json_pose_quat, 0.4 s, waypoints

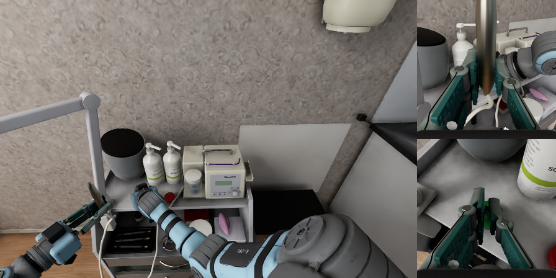R 627 -256 806, 80 -17 -58, -26 -96 -7, 5. L 537 -116 950, 22 -98 -2, -98 -22 1, 17. Camera 80 -64 1443, 55 -59 -59, -73 -68 0
{"right": {"position": [0.627, -0.256, 0.806], "rotation": [0.029, 0.879, -0.133, 0.457], "gripper": 0.005}, "left": {"position": [0.537, -0.116, 0.950], "rotation": [0.438, 0.561, -0.445, 0.544], "gripper": 0.017}}

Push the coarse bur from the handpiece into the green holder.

{"right": {"position": [0.633, -0.260, 0.802], "rotation": [0.031, 0.852, -0.129, 0.507], "gripper": 0.000}, "left": {"position": [0.537, -0.116, 0.951], "rotation": [0.439, 0.559, -0.445, 0.544], "gripper": 0.000}}
